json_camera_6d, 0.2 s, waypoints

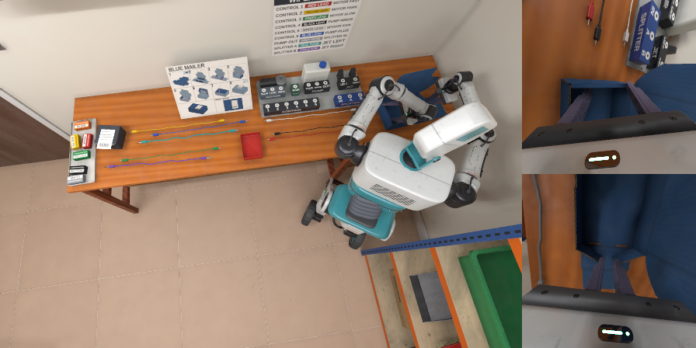R 947 -395 1550, -1 21 98, -21 -96 21, 21. L 710 -350 1547, -33 -22 92, -43 -83 -35, 82. Base. Camera 2217, 0 -32 -95
{"right": {"position": [0.947, -0.395, 1.550], "rotation": [-0.978, 0.202, -0.058, -0.210, -0.956, 0.206], "gripper": 0.021}, "left": {"position": [0.710, -0.350, 1.547], "rotation": [-0.841, 0.509, -0.185, -0.426, -0.833, -0.353], "gripper": 0.082}, "base": [0.000, 0.000, 0.000]}

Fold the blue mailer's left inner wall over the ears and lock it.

{"right": {"position": [0.948, -0.390, 1.566], "rotation": [-0.978, 0.201, -0.060, -0.209, -0.955, 0.212], "gripper": 0.022}, "left": {"position": [0.707, -0.347, 1.556], "rotation": [-0.854, 0.478, -0.205, -0.401, -0.856, -0.327], "gripper": 0.080}, "base": [0.000, 0.000, 0.000]}
